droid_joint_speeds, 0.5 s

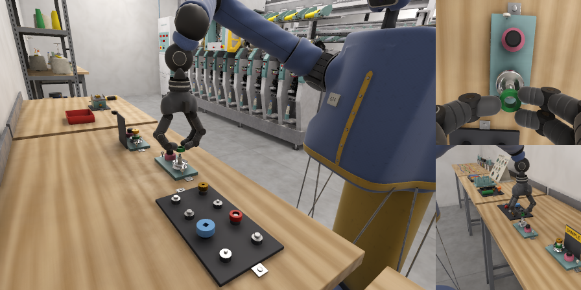R joints 121 23 -115 111 -68 22 -24, 696 -37 86, 0 0 -100, -94 -34 0, 17, tips 0 -20 159, 15 21 161, -15 19 160. Torso joints 568. Camera 770 656 365, -25 -90 -36, -97 25 5

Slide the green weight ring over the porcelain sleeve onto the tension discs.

[-0.04, 0.01, -0.02, 0.02, 0.03, -0.05, 0.01, 0.98, 0.000, 0.000, 0.000, 0.000, 0.000, 0.000, 0.000, 0.000, 0.000, 0.001]
